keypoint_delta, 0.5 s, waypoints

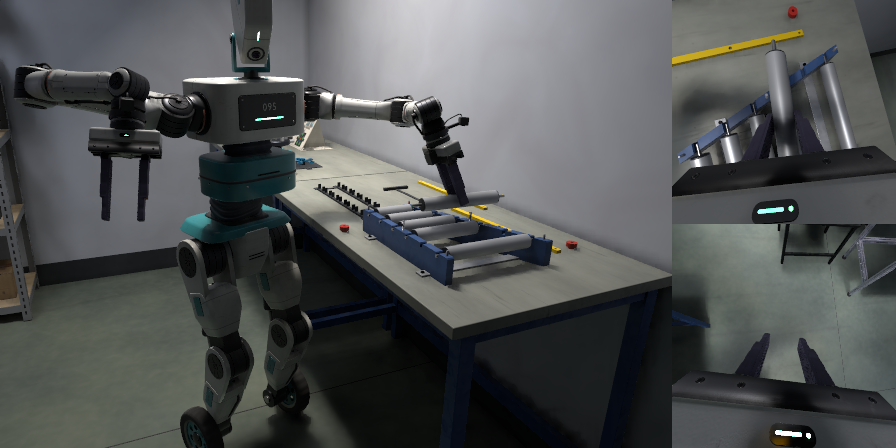R -408 306 950, 2 91 -42, -98 -7 -19, 52. L 342 381 1356, 39 92 -5, 29 -18 -94, 37. Base. Camera 523, 0 32 95, 100 -1 0

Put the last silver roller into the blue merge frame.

R499500500501500500501500500 L499533416505496504502500480
